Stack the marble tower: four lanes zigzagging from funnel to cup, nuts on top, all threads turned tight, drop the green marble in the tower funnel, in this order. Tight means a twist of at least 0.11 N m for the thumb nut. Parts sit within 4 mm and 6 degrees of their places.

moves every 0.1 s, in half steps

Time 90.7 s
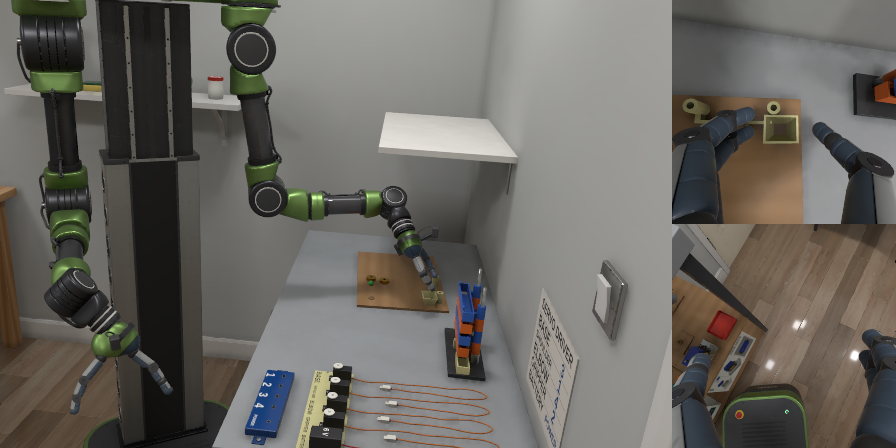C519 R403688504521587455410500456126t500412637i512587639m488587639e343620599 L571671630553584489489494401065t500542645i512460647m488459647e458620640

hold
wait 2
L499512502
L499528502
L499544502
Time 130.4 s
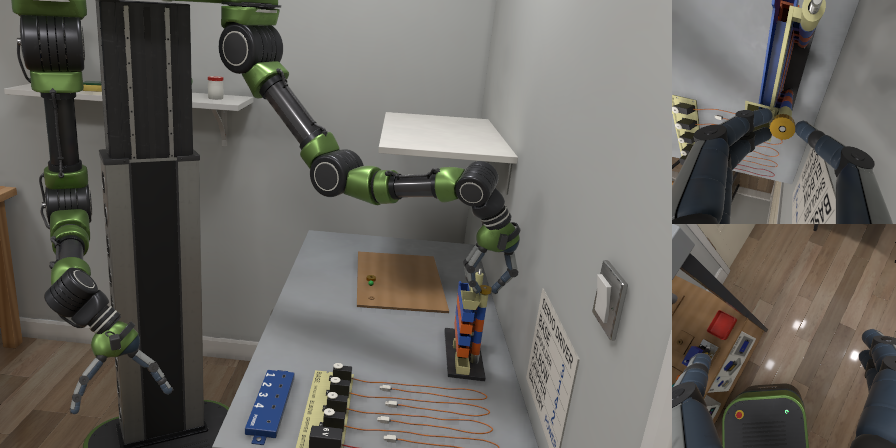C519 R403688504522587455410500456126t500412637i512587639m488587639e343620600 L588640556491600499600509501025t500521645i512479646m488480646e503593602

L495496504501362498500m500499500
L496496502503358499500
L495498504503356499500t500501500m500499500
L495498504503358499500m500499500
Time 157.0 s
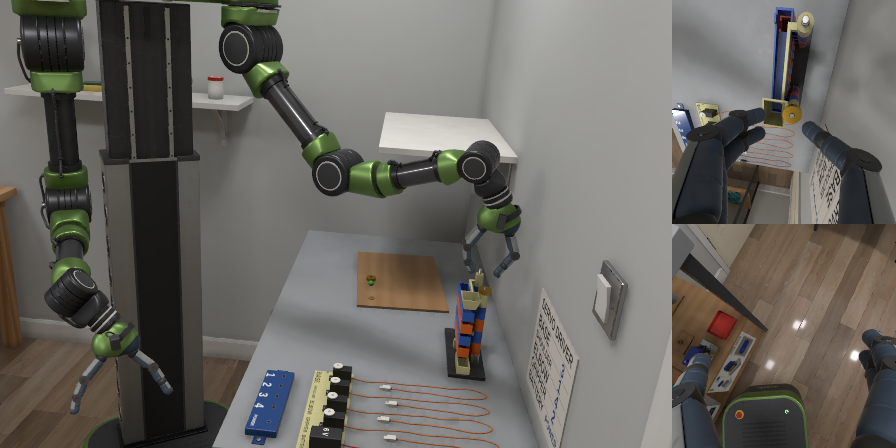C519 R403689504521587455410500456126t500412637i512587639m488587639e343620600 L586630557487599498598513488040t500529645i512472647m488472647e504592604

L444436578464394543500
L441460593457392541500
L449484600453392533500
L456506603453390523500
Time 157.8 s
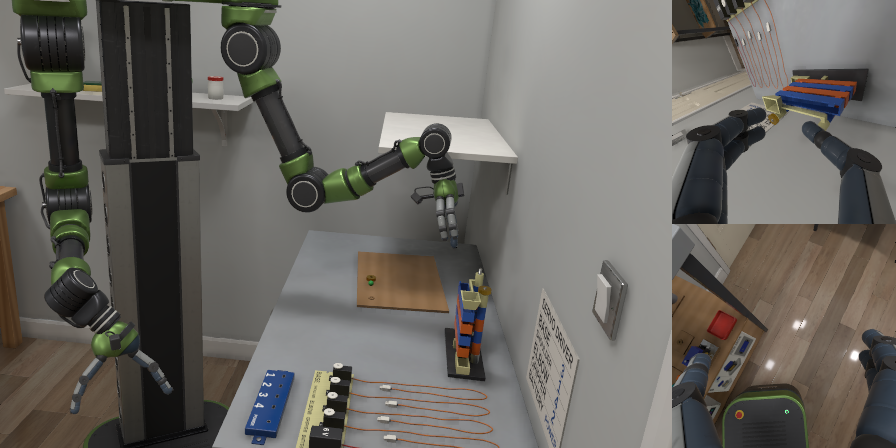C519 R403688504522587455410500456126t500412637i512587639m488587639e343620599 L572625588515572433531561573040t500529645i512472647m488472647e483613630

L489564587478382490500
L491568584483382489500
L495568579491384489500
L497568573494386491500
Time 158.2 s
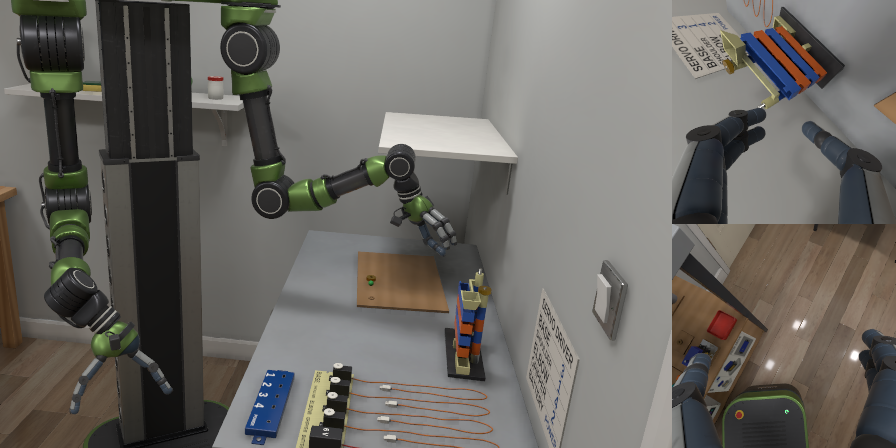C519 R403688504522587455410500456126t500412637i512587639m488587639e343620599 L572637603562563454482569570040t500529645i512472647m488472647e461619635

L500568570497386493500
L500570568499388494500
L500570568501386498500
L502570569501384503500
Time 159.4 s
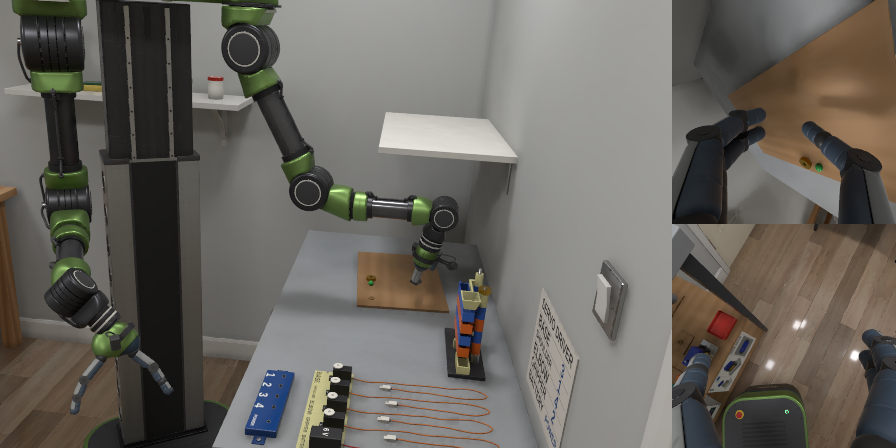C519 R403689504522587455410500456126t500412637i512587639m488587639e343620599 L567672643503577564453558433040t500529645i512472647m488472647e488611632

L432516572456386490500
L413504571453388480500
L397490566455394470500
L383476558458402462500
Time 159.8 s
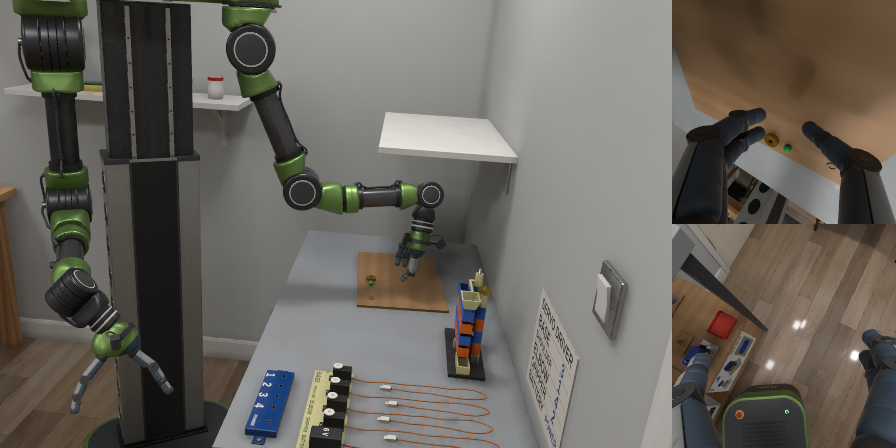C519 R403688504521587455410500456126t500412637i512587639m488587639e343620599 L555675654477590537507539408040t500529645i512472647m488472647e477616642

L384466547466408458500
L393460533474412456500
L420478521485430465500
L454512510493458478500
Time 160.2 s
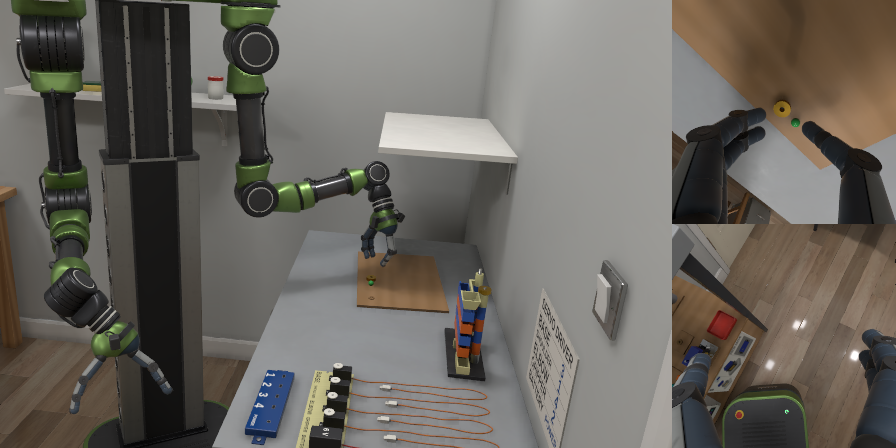C519 R403688504522587455410500456126t500412637i512587639m488587639e343620599 L535669661492600505567509426040t500529645i512472647m488472647e448621639

L482534505
L496530502
L501516503
L501506503
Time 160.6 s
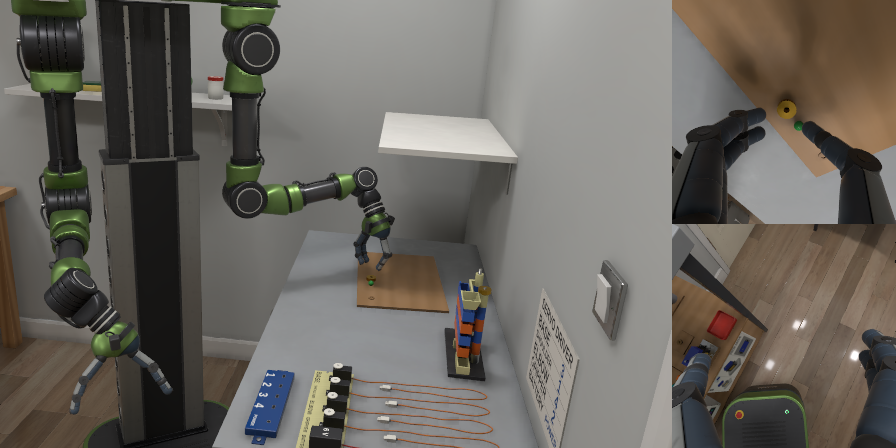C519 R403688504521587455410500456126t500412637i512587639m488587639e343620599 L533674661496600503573505431040t500529645i512472647m488472647e443621637

hold
L497500501
hold
hold
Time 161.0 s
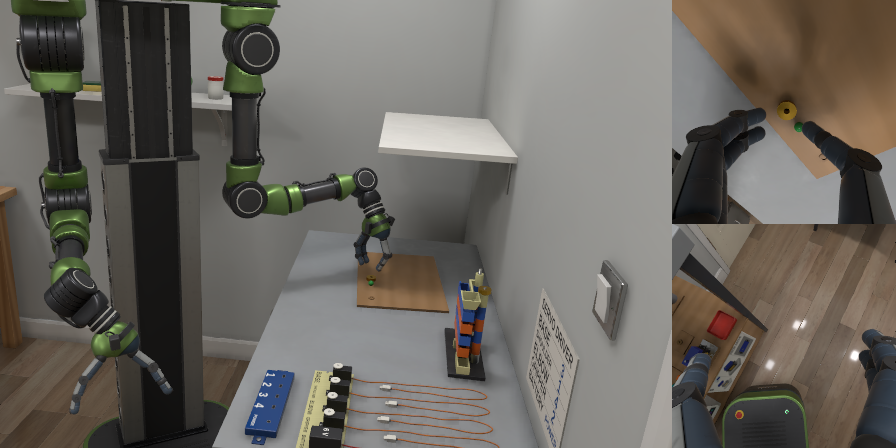C519 R403688504522587455410500456126t500412637i512587639m488587639e343620599 L533674661496600504572506431040t500529645i512472647m488472647e443621637

hold
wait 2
L499502502
hold
hold
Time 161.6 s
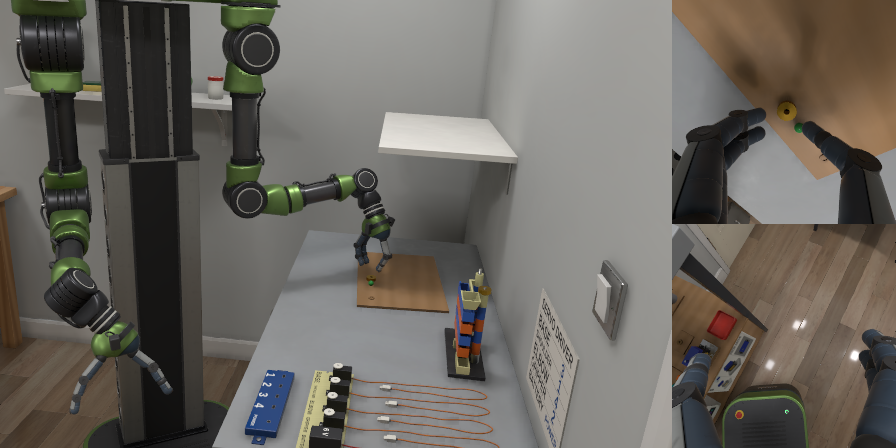C519 R403688504522587455410500456126t500412637i512587639m488587639e343620599 L533674661496600504572506431040t500529645i512472647m488472647e443621637

hold
L502512501t500501500i500499500
L504526501
L503542499
L502546501
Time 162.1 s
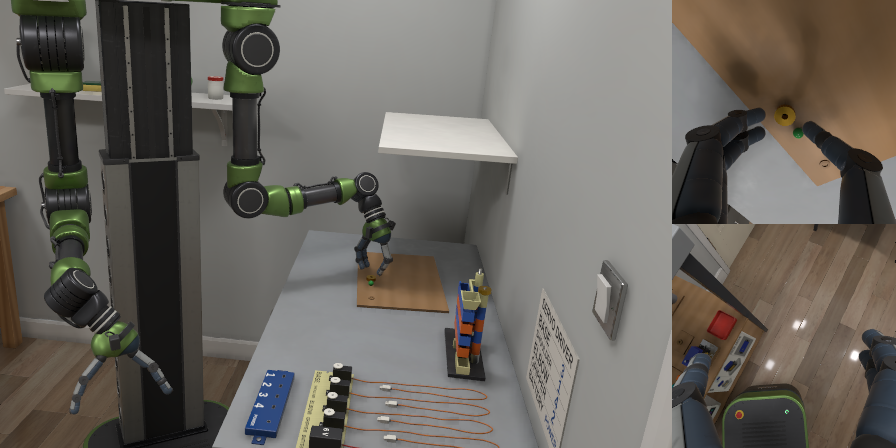C519 R403688504522587455410500456126t500412637i512587639m488587639e343620599 L533678661496600504572506431041t500529645i512472647m488472647e444621637

L500542500
L499530502
L497516501
L497506501
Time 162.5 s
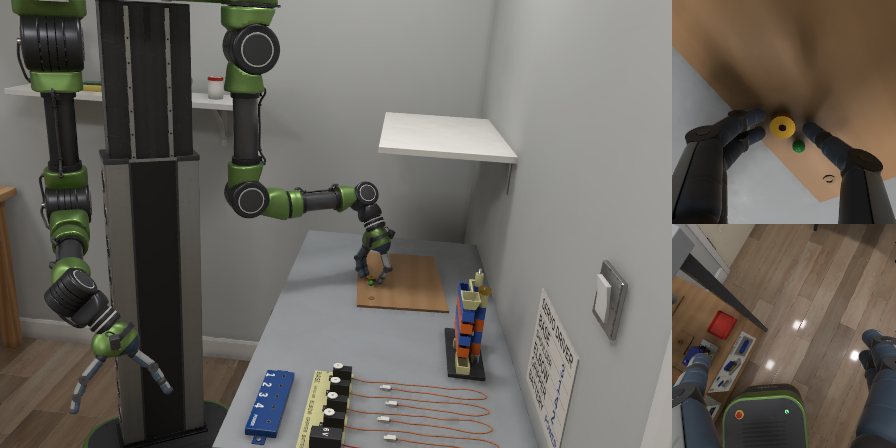C519 R403688504522587455410500456126t500412637i512587639m488587639e343620599 L534684661496600504572506431041t500529645i512471647m488472647e444621638

L497504501
hold
hold
Lt500492500i500508500m500508500
Lt500489500i500512500m500512500
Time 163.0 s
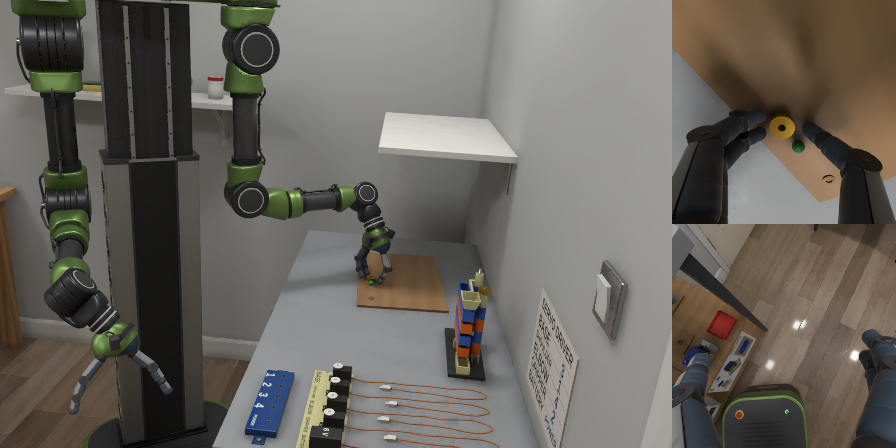C519 R403689504522587455410500456126t500412637i512587639m488587639e343620599 L534684661496600504572505431035t500527645i512474647m488475647e444621637

Lt500489500i500512500m500512500
Lt500499500i500501500m500501500
Lt500496499i500504499m500504499
Lt500491497i500506497m500507497
Lt500487496i500510497m500510497
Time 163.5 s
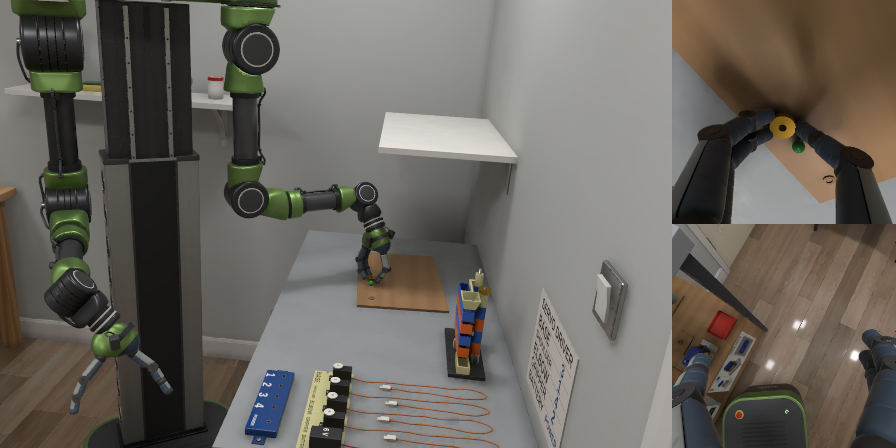C519 R403688504522587455410500456126t500412637i512587639m488587639e343620599 L534685661496600504572505431021t500520645i512482646m488482646e444621638

Lt500489496m500509497
L497492501t500489496m500510497
L497472501
L506452499502512504500
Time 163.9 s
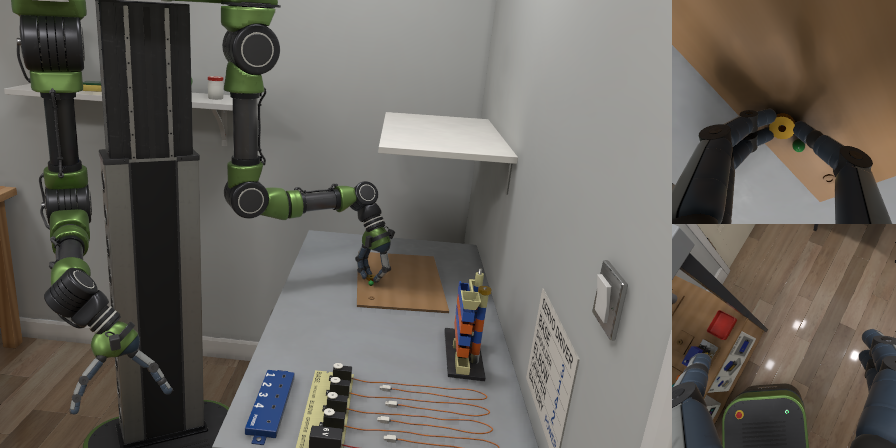C519 R403688504522587455410500456126t500412637i512587639m488587639e343620599 L534683661496600504572506431019t500518644i512483646m488482646e444621637

L519440494505532511500
L547448481510556521500
L580468465516578530500
L603484452522592535500
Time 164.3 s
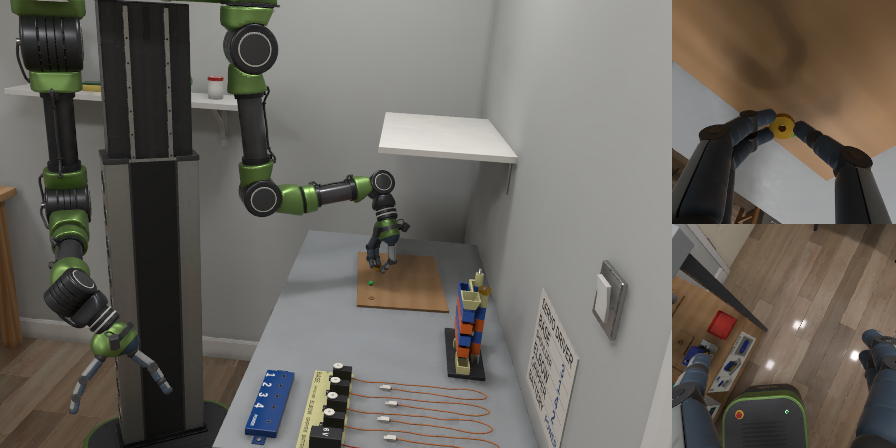C519 R403688504522587455410500456126t500412637i512587639m488587639e343620599 L540675659488599512549517414019t500518644i512483646m488482646e457620642

L615492445530600535500
L613492441533604530500
L608486438536606522500
L596480437534608514500
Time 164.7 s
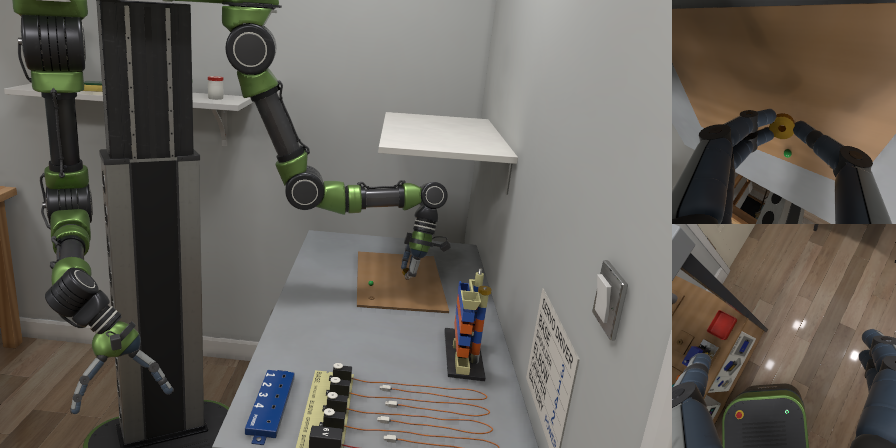C519 R403688504521587455410499456126t500412637i512587639m488587639e343620599 L561674649486590541485539409019t500519644i512483646m488482646e485613640

L588474439533612505500
L575468442530614501500
L569462445527614496500
L559456446522614493500
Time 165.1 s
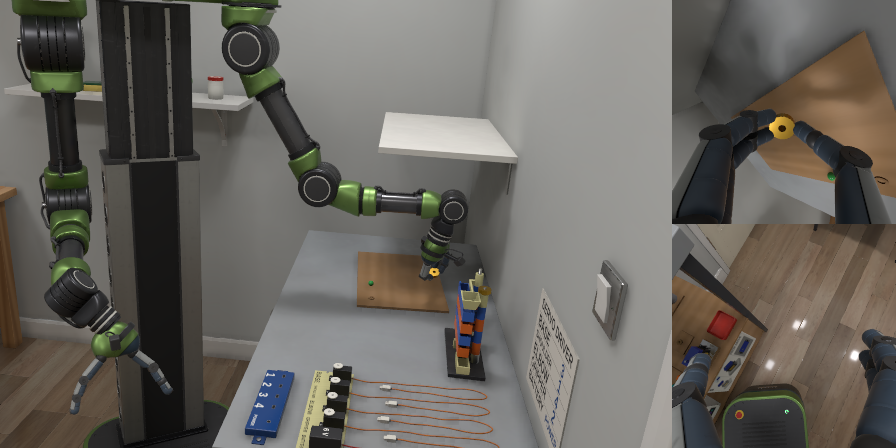C519 R403689504521587455410500456126t500412637i512587639m488587639e343620599 L576669639519580557432553449019t500519644i512483646m488482646e492608631

L552452448516616491500
L544446450510616492500
L537440453504614493500
L530438453502612497500
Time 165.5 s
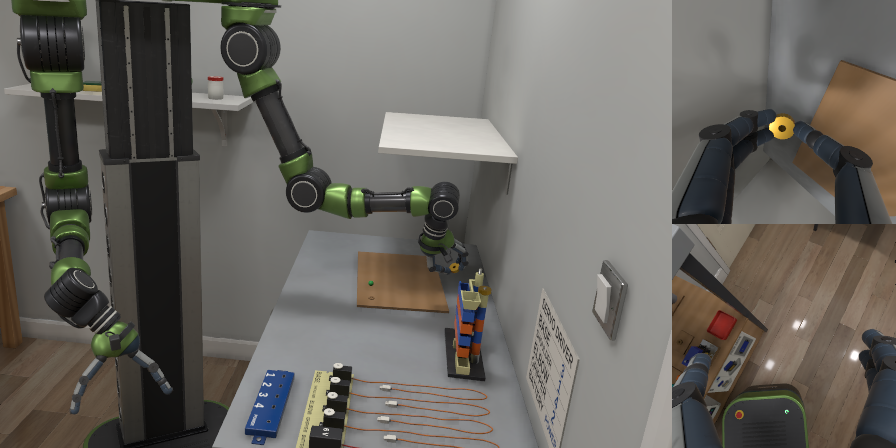C519 R403688504521587455410500456126t500412637i512587639m488587639e343620599 L586660629557575534419558507019t500519644i512483646m488482646e485612629

L524436454501608498500
L521432451501608503500
L518428449502606508500
L514422444503608514500
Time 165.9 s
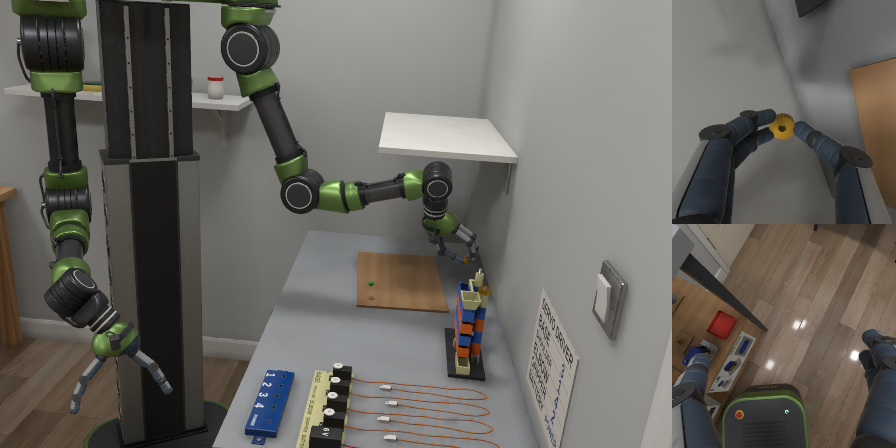C519 R403688504521587455410500456126t500412637i512587639m488587639e343620599 L591648620565576492440557556019t500519644i512483646m488482646e483613631

L513418439506608519500
L511416430514608526500
L508414421521608529500
L504416409532604531500
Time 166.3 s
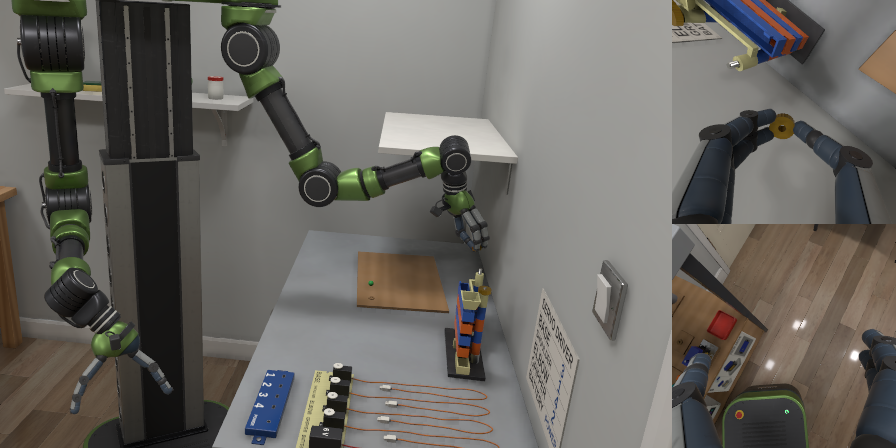C519 R403688504521587455410500456126t500412637i512587639m488587639e343620599 L593636609542584464475548584019t500519644i512483646m488482646e496606628

L502420397542596531500
L503442393552574530500
L503476396559542528500
L500510418550516519500
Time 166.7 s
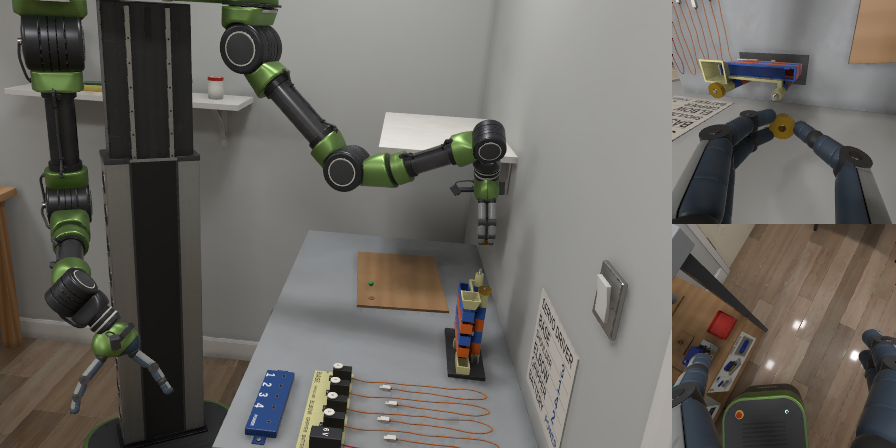C519 R403688504521587455410500456126t500412637i512587639m488587639e343620599 L594625591506597476518523596019t500518644i512483646m488482646e511591613

L498536453531500511500
L497540483
L497528501503496499500
L496512502
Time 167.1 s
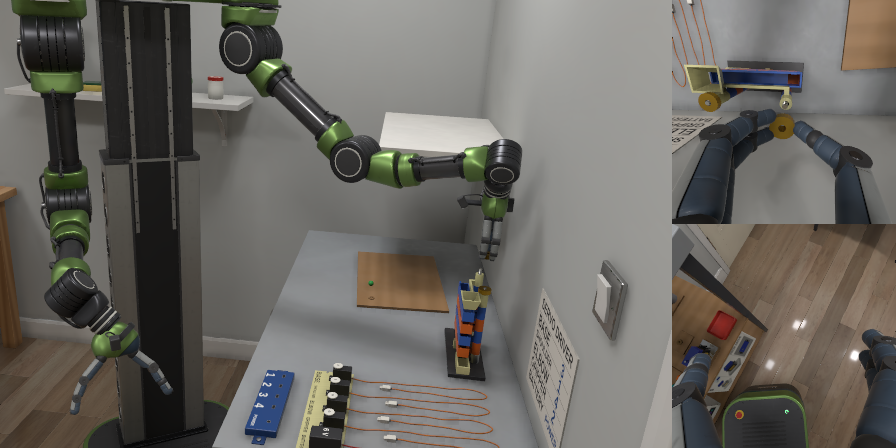C519 R403689504521587455410500456126t500412637i512587639m488587639e343620600 L594631583498600494519506598019t500518644i512483646m488482646e514584606

L496506502
hold
hold
hold
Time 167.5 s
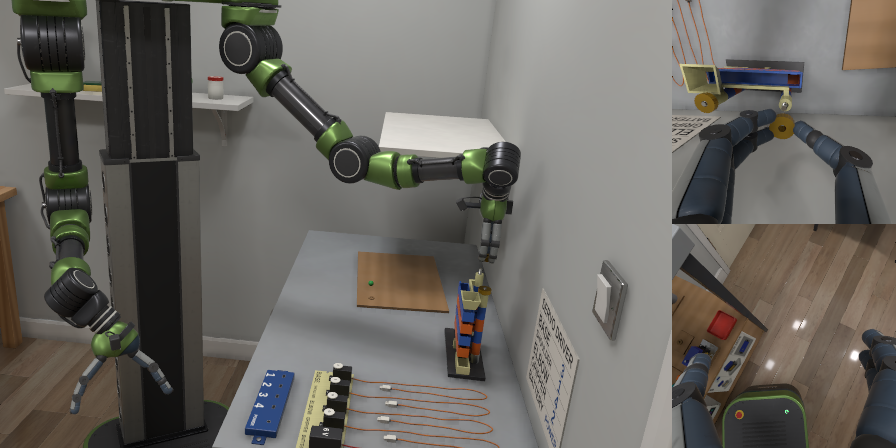C519 R403689504521587455410500456126t500412637i512587639m488587639e343620600 L594632583499600494518506598019t500518644i512483646m488482646e513585606

hold
hold
hold
hold
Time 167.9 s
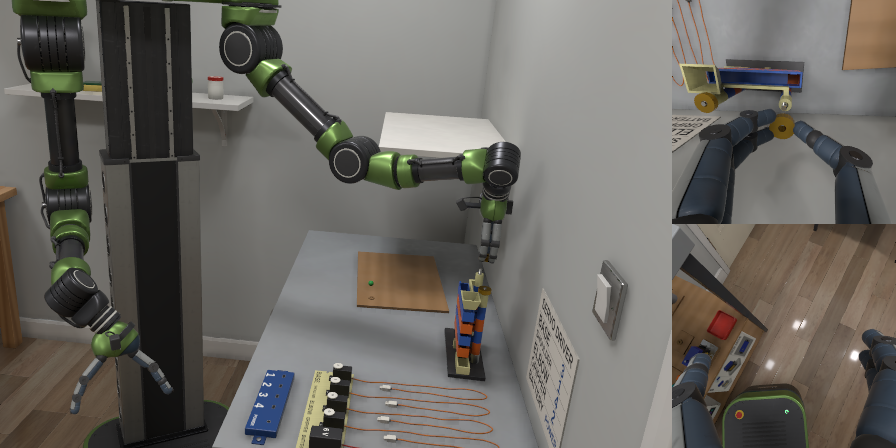C519 R403688504521587455410500456126t500412637i512587639m488587639e343620600 L594632583499600494518506598019t500518644i512483646m488482646e513585606

L496496499
hold
hold
hold
L486510503
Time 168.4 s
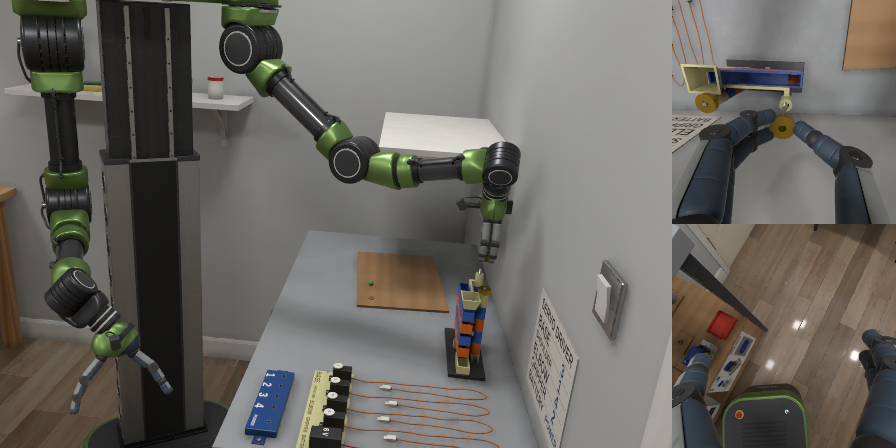C519 R403688504521587455410500456126t500412637i512587639m488587639e343620600 L593632583499600494518506598019t500518644i512483646m488482646e513585606

L479520503
L479526503
L487522501
L494516501
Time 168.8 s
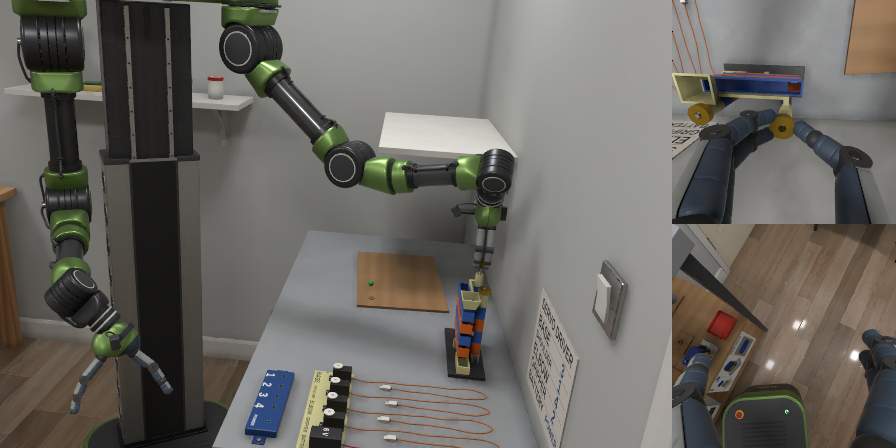C519 R403688504521587455410500456126t500412637i512587639m488587639e343620600 L591636583499600494518506598019t500518644i512483646m488482646e511588607

L496512502
hold
hold
L497498501
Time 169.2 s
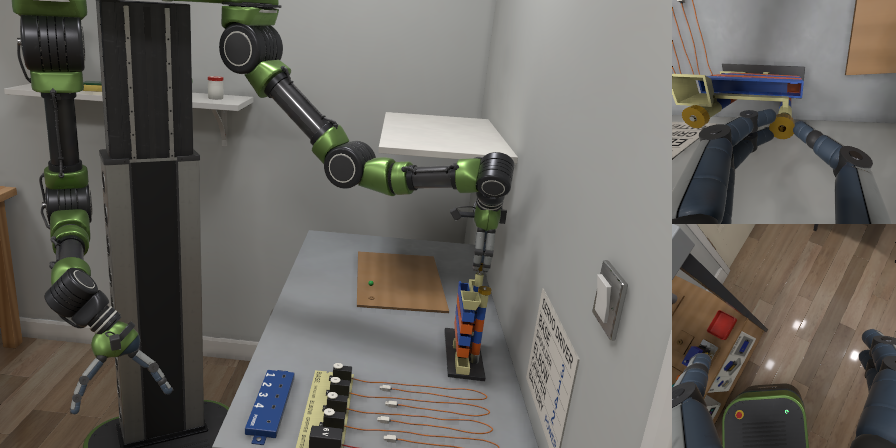C519 R403688504521587455410500456126t500412637i512587639m488587639e343620600 L591638583499600494518506598019t500518644i512483646m488482646e510588607

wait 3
L497502501
L497506501
L496508502
L496506502500508500500
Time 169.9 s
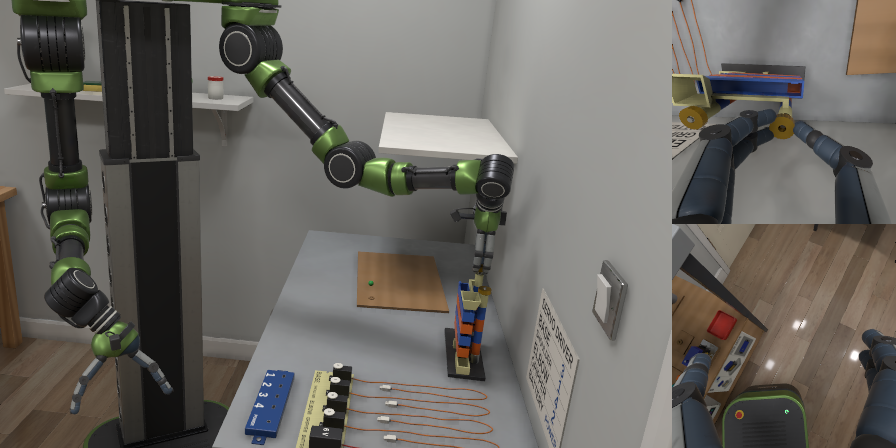C519 R403688504521587455410500456126t500412637i512587639m488587639e343620600 L591639583499600494518506598019t500518644i512483646m488482646e510588607

L497504501500544500500
L499502502500584500500
L498498499500614500500
L497498501500626500500
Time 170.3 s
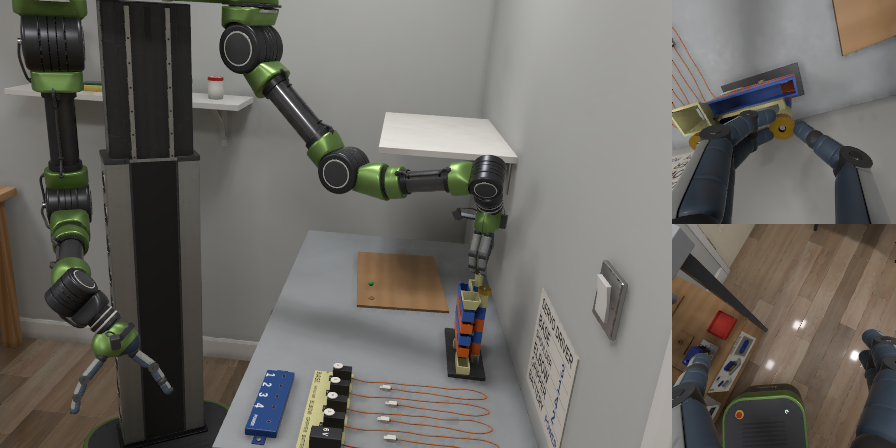C519 R403688504521587455410500456126t500412637i512587639m488587639e343620600 L591640583497600494548507588019t500519644i512483646m488483646e506593609

L498498499498628499500
L498498499498628499500
L498498499499628497500
L498498499499622497500
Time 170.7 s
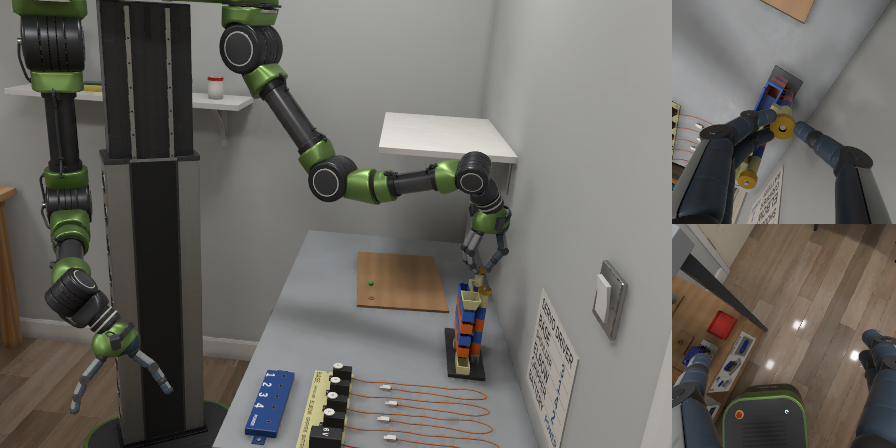C519 R403688504521587455410500456126t500412637i512587639m488587639e343620600 L591640583492600499598508519019t500519644i512484646m488483646e501600614

L498498499498586496500
hold
L497498501498514499500
hold
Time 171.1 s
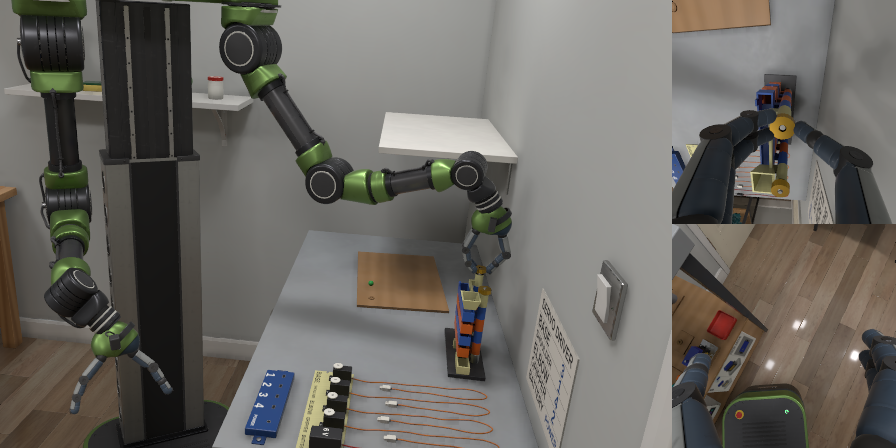C519 R403688504522587455410500456126t500412637i512587639m488587639e343620599 L591640583494600501598506482019t500519644i512483646m488483646e499602617

hold
hold
L497498501500496500500t500492498i500506498m500508497
L496498502500492500500t500497499i500502499m500503499
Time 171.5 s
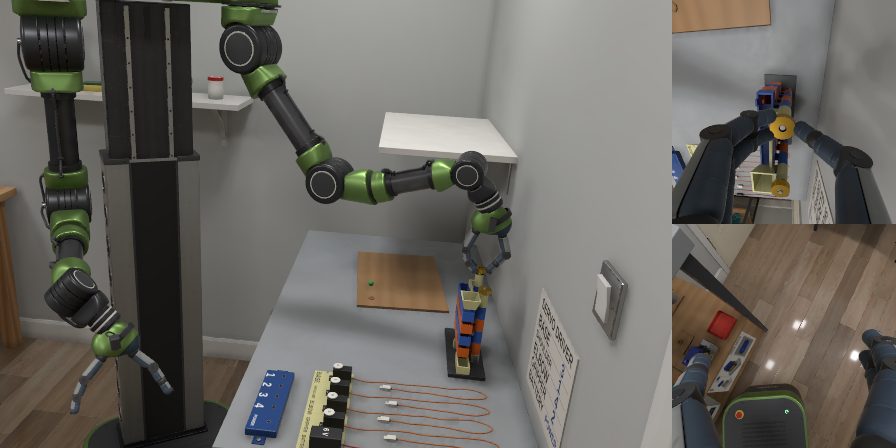C519 R403688504521587455410500456126t500412637i512587639m488587639e343620599 L591640583494600501598506483019t500519644i512483646m488483646e499601617

L496498502500486500500t500501500i500499500m500499500
L498498503500474500500t500502500i500498500m500498500
L496498502500440500500t500503500i500496500m500497500
L496496502500402500500
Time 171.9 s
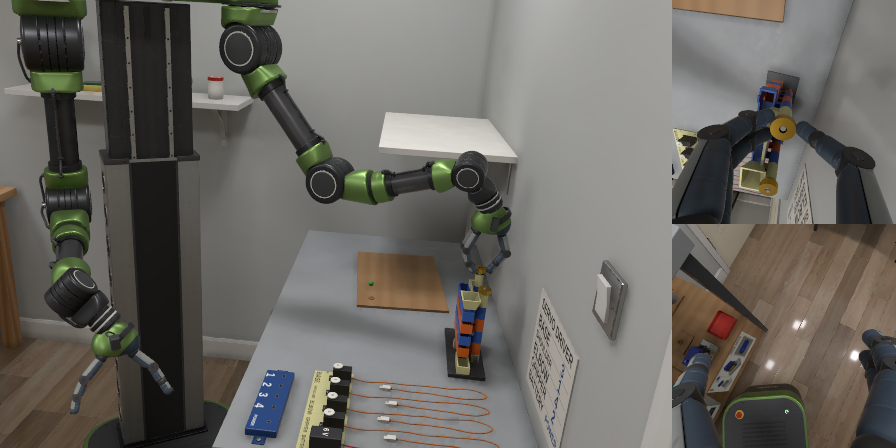C519 R403688504521587455410500456126t500412637i512587639m488587639e343620599 L591640583493600499600507507024t500522645i512481646m488480646e499601616

L496496502500376500500m500498500
L496494502501366498500i500497500m500497500
L496494502501364498500
L496494502503364499500t500501500
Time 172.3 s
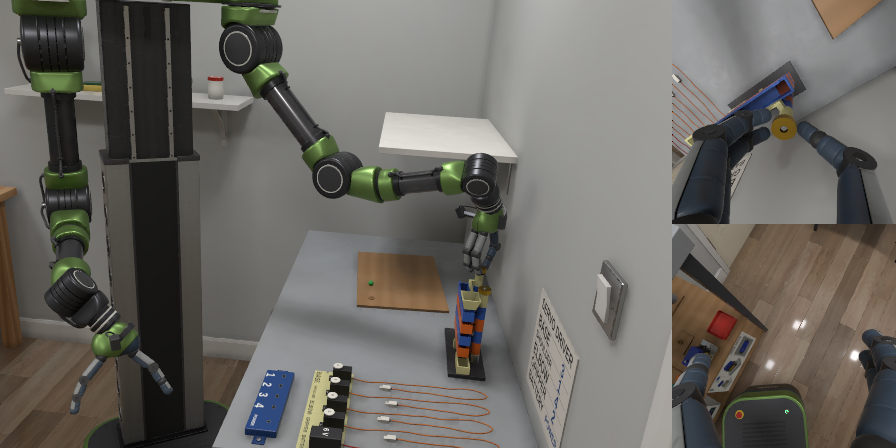C519 R403689504521587455410500456126t500412637i512587639m488587639e343620599 L591640583496600494564507577028t500523645i512478646m488477646e504596611

L496496502502364501500t500501501
L496496502502370501500i500499501
L496496502503410499500t500501501
L496494502503454499500
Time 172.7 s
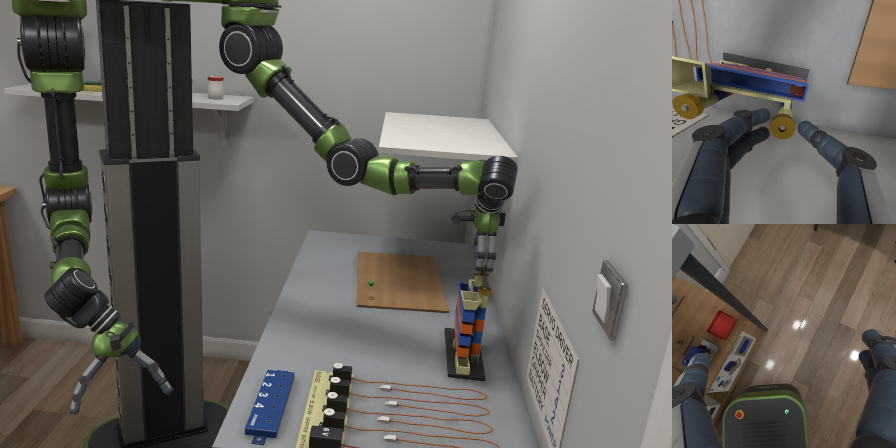C519 R403688504521587455410500456126t500412637i512587639m488587639e343620600 L591640583500600493500507600031t500524646i512477647m488477646e512586607

hold
hold
hold
L499500502499504502500t500495500i500505500m500504500
